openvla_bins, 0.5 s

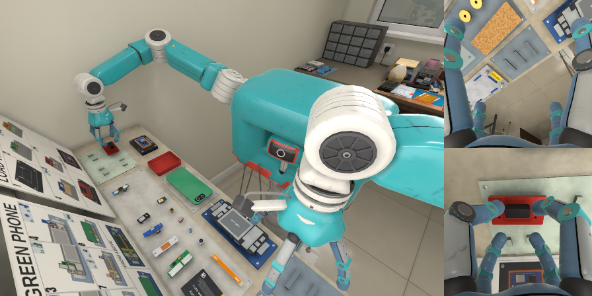R -438 -35 851, -2 79 61, -6 61 -79, 44, tips 0 -29 123, 28 0 123, 0 29 123, -28 0 123. L 110 152 338, -2 78 62, -75 -42 51, 126, tips 0 73 123, 73 0 123, 0 -73 123, -73 0 123. Base. Camera 565, 2 -79 -62

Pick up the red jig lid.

127 132 130 128 128 127 89 128 128 128 128 128 128 128 128 128 128 128 128 128 128 128 128 128 128 255 128 128 128 128 128 128 128 128 128 128 128 128 128 128 128
